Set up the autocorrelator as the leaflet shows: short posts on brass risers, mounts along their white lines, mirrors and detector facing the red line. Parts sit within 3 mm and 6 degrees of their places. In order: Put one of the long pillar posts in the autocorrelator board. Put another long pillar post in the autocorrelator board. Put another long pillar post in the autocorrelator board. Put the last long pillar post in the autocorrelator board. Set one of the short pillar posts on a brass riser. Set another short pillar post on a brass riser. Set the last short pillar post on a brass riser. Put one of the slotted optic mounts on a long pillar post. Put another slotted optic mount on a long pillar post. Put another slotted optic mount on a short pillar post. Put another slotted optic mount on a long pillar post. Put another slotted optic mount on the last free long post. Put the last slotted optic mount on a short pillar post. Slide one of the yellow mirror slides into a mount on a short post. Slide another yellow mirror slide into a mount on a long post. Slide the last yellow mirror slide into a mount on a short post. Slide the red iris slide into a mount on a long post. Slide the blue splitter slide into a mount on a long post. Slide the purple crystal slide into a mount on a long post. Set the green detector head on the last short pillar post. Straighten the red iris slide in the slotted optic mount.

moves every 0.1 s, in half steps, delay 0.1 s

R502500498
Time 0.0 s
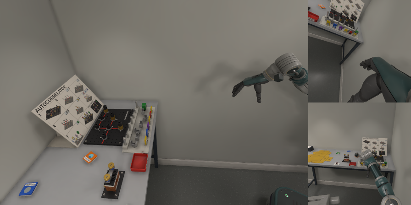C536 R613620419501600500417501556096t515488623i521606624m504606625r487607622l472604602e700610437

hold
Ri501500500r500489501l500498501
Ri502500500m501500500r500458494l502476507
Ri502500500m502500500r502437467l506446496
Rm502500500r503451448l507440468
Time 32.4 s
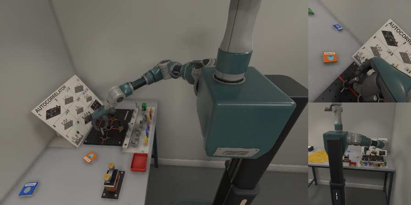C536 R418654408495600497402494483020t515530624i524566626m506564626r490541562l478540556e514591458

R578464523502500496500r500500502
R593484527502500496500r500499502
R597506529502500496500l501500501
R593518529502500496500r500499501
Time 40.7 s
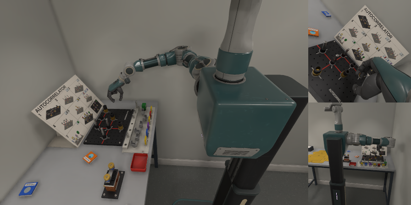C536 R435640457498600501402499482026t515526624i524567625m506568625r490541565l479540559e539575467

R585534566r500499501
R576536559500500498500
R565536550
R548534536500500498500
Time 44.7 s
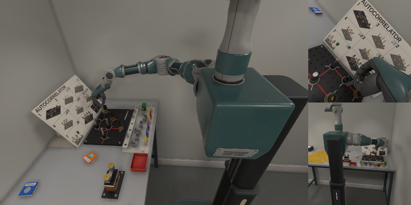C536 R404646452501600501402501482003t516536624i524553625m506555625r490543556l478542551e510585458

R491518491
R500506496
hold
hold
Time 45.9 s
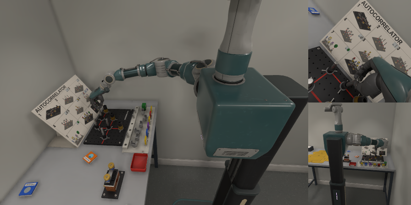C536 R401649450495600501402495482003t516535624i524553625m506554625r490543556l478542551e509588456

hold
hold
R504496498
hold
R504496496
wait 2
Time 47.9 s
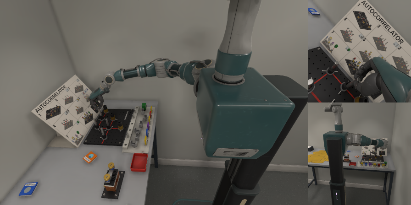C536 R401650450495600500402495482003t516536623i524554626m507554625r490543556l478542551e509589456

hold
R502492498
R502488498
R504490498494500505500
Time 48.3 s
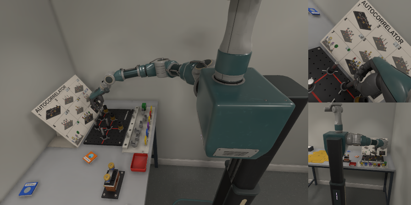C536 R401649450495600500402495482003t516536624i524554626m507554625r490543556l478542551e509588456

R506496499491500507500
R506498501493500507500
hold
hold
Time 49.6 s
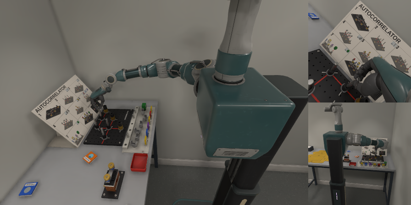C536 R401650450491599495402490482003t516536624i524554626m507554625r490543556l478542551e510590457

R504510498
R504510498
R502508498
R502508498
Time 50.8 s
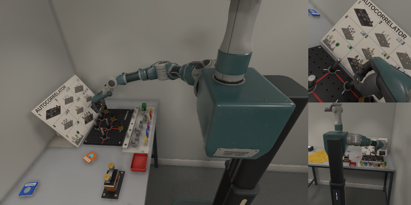C536 R402656450491599495402490482003t516536623i524553626m507554625r490543556l478542551e510592455

hold
hold
R502498498
hold
hold
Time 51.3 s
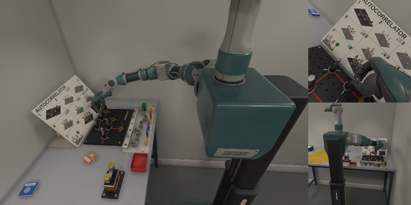C536 R401656450491599495402490482003t516536623i524553626m507554625r490543556l478542551e510593455

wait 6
Rt500504499i499498499m500497499
R504502496500502500500t500501500i500499500m500499500
Rt500499500i500501500m500501500
Rt500498500i500502500m500502500
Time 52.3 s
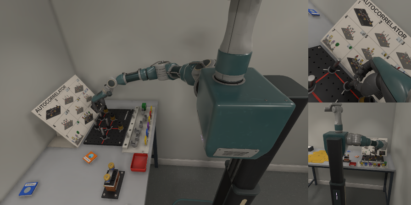C536 R401656450491599495402490482004t516535624i524554626m507555625r490543556l478542551e510592455

Rt500498500i500502500m500503500
R502494496t500501500i500499500m500499500
R503470494t500496500i500505500m500505500r500499501l500500501
R511446489502498500500t500491500i499512499m500510499r500497503l500498504
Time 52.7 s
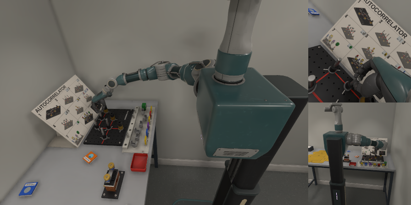C536 R402657450491599495402490483009t516533624i525556626m507557625r490543556l478542551e510593455

R535442471502498498500t499491500m500511499r500498506l501497504
R560452450502500496500t499496500m500506500r500500505l500499504
R578470434502500496500t500501500i500502500r500500503l500500502
R583486426502500496500r500500502l500500502
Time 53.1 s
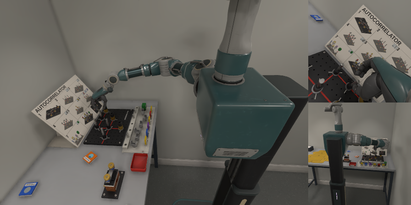C536 R408647445492600496402492482027t515525624i524567625m507567625r490541561l478539555e516587460

R587502424502500496500r500500502
R587510422502500496500r500500502l501500502
R587518424501500494500r500500502
R587522424r500500502l501500502
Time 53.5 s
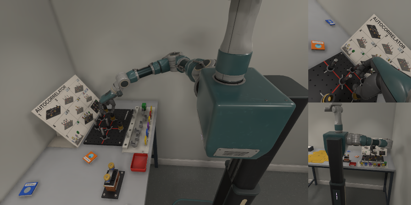C536 R426646430494600498402494482026t515527624i524567625m507567625r490541564l478539557e528583465

R585526426500500496500
R582530430502500496500r500499501
R572534437502500496500
R561536446502500496500
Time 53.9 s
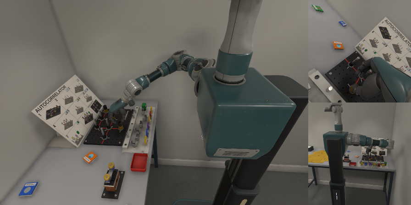C536 R443651415497600499402497482026t515527624i524567625m507567625r490541566l479539559e534583466

R544538460502498496500
R530534473500498496500e494506497
R515522487
hold
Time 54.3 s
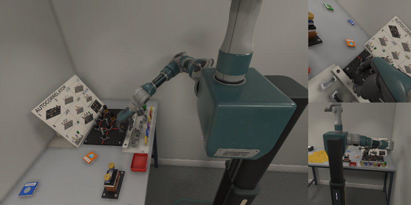C536 R453659406500600500402500482026t515527624i524567625m507567625r490540566l479539559e535585466

hold
hold
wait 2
R500500500
hold
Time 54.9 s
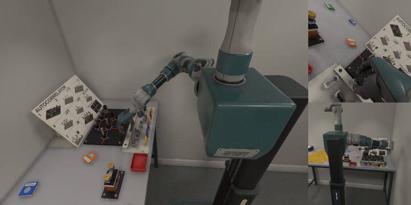C536 R454660406500600500402500482026t515527624i524567625m507567625r490540566l479539559e534585466

hold
hold
R502514496502500500500
R502530496t500501500i500498500m500498500
R502534498t500504500i500496500m500496500
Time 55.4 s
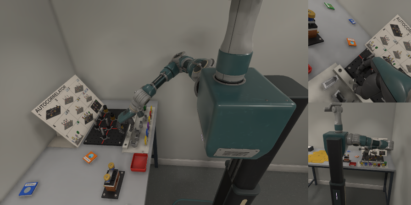C536 R453661406500600500402500482026t515527624i524567625m507567625r490540566l479539559e534585465

R502524498m500496500
R502512498i500496500m500495500
Rt499503500i500496500m500495500
R502500498i500496500m500495500
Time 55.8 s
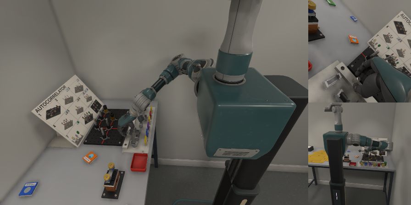C536 R453666406501600500402501482018t516530624i524563625m507563625r490540566l479539559e533588465

Rt500503500i500496500m500495500
Rt500503500i500496500m500495500
Rt500503500i500496500m500495500
Rt500503500i500495500m500495500
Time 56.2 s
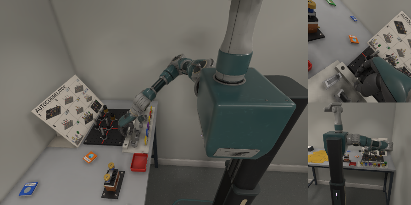C536 R453666406501600500402501482010t515533624i524559625m507557625r490540566l479539559e533588465

Rt500501500i500499500m500499500
Rt501505498i499499499m499498498r500500499
R504496498t501510497i499497498m499497497r500500497l500500498
R502476498t501511496i499495498m499495497
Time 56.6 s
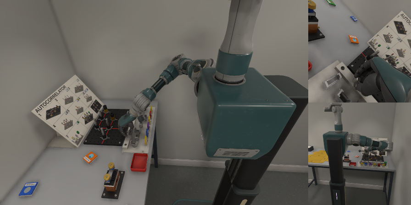C536 R453666406501600500402501482006t515534624i524557626m506554625r490540566l479539559e533588465

R500452500t501509497m500496498r500500497l501500497
R489432513t500506498m500498499r500500497
R479424530t500505499i498494498m500499500r500500497l501501498
R464432550t500506499r500500497l500500498
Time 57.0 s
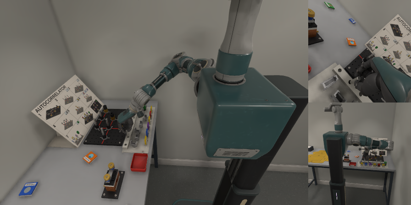C536 R453658407500600500402500482003t515537623i524557625m506552624r490540562l479539556e535584466

R454446565t500508498i498493498r500500497l500500498
R452464565m500498499l500500498
R457480558t501509497i498491497m500497499r500501498l500501498
R472504541l500501498
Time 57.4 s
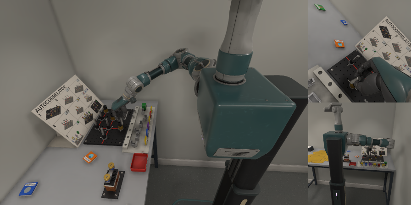C536 R444647420501600500402501482003t515537624i524557626m506552624r490540559l479540553e536580467

R482520524r500501499
R495518509t501508497i499492497r499501499l500501499
R500506500t500507498i499493498m500499500
Rr500501499
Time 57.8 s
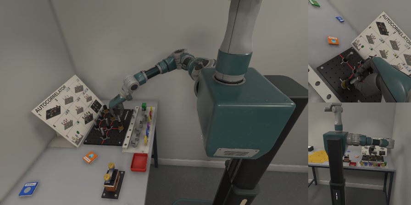C536 R439649426501600500402501482003t515537624i524557626m506552624r490541557l478541551e534581466

Rt500506498r500502499
hold
hold
hold
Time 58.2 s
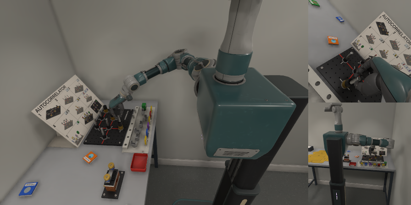C536 R439649426501600500402501482003t514536624i524556626m506552625r490542556l478542551e535581466

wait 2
R502500496498500502500
R502502498495500507500
R502506500495500507500
R502508500
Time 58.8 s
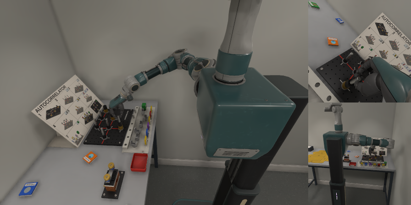C536 R439650426498600498402498482003t514536624i524556626m506552625r490543556l478542551e535580466

R502510498
R502510498
R502510498t502507498m501500500
R502510498
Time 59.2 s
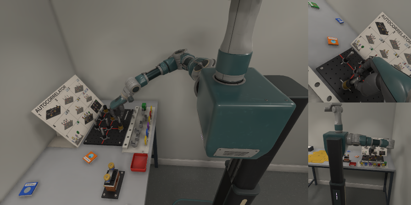C536 R439652426497600497402497482003t514536624i524556626m506552625r490543556l478542551e536581466

R502512498
R502510498
R502510496
R502510496500500502500
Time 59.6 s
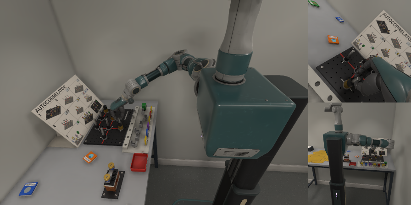C536 R439655426497600497402497482003t515536624i524556626m507552625r490543556l478542551e535582466

R502510496
R502510498
R502508498
hold
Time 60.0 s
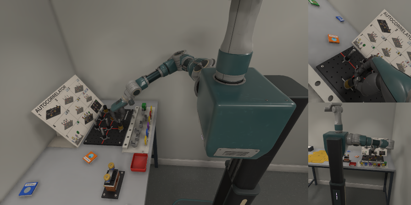C536 R439657426497600497402496482003t515536624i524556626m507552625r490543556l478542551e535583466

hold
R502498498t501508498i498493497
hold
hold
hold
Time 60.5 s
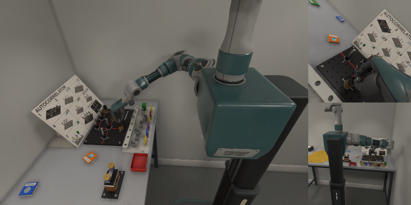C536 R439657426497600497402496482003t515536624i524556625m507552625r490543556l478542551e535583466

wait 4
R502500496t501506498i499495498
R502502496500502500500t500502500i500498500
Rt500499500i500501500m500501500
Rt500499500i500502500m500502500
Rt500498499m500503500
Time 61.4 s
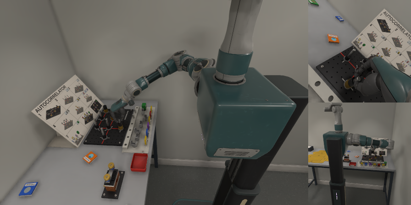C536 R439657426497600497402496483005t515534624i525557626m506552625r490543556l478542551e535583466

R502496498t500501500i500499500m500500501
R504472498t500497500i500503500m500503500
R506448503502498500500t500492500i499509500m500514500r500499502l500499501
R525440526t501491500m500515500r500498506l501498505
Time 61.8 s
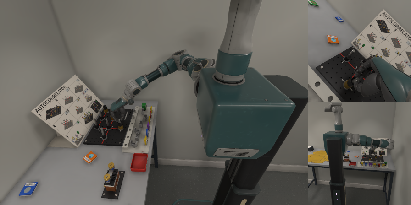C536 R439654426497600497402496483010t514532624i524559626m507556625r490543556l478542551e535582466

R543452550502500498500t501495500m500509500r500499505l500499504
R559484569502500498500t500499500i500502500r500499503l500499503
R563518574502500496500r500500502l500500502
R558544567502500496500r500500502
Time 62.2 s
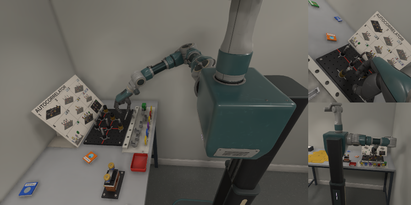C536 R448647438498600499402498482027t515526624i524567626m507568625r490541562l478540556e545574468

R545552554r500500502l501500502
R531552533502500498500r500500502
R520544518r500500502l500500502
R511526505
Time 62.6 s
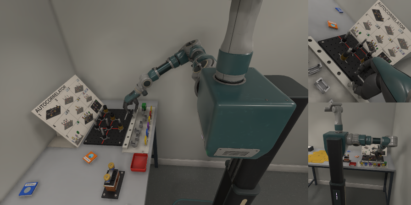C536 R456658448500600499402500482027t515526624i524567626m507568625r490541564l479540558e551570468

R504508500502500500500r500499501
Rr500499501l501499501
R502498496
R502500496
